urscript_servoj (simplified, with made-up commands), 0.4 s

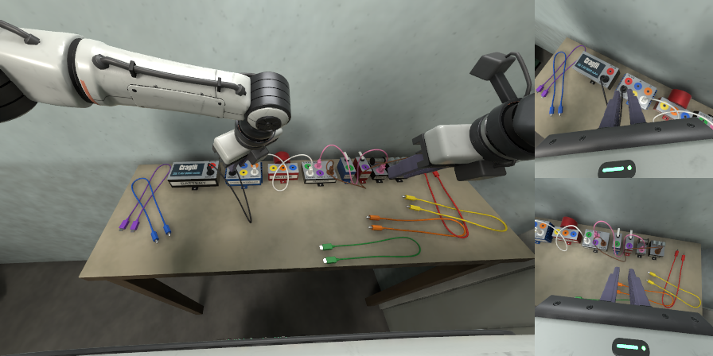R joints 85 79 -68 139 78 -88 59, 408 -294 1037, 47 0 -88, 1 -100 0, 21. L joints 105 10 -106 97 77 -92 124, 505 65 976, 40 30 -86, 60 -80 0, 17. Torso joints 374. Base. Head -2 50. Camera 147 -3 1338, 65 -3 -76, -4 -100 0
right: servoj([1.4842, 1.3746, -1.1832, 2.4232, 1.3678, -1.5311, 1.0269])
right: rq_move(214)
left: servoj([1.8255, 0.1674, -1.8454, 1.6939, 1.3521, -1.6053, 2.1598])
left: rq_move(221)
set_torso([0.374])
set_base([0.000, 0.000, 0.0000])
set_head([-0.0399, 0.8687])

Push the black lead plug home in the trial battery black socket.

right: servoj([1.4835, 1.3766, -1.1833, 2.4218, 1.3681, -1.5287, 1.0242])
left: servoj([1.9012, 0.4583, -1.8122, 1.9750, 1.3128, -1.5480, 1.9164])
set_base([0.000, 0.000, -0.0001])
